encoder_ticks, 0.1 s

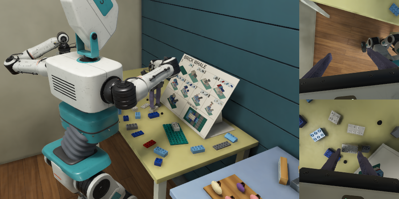R joints 97 1 -114 61 -71 72 -41, 536 0 833, 0 0 -100, 99 12 0, 61. L joints 114 112 -88 134 -79 114 -155, 219 439 973, 0 0 -100, 0 -100 0, 128. Torso joints 322. Base. Camera -548 -873 1569, 68 58 -45, 65 -76 1
3151,2059,746,2744,1237,2871,1578,61,3349,3317,1044,3574,1152,3340,284,128,322,0,0,2048

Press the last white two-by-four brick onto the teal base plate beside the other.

3129,2044,740,2723,1228,2859,1576,61,3349,3317,1044,3575,1153,3340,285,128,322,0,0,2048
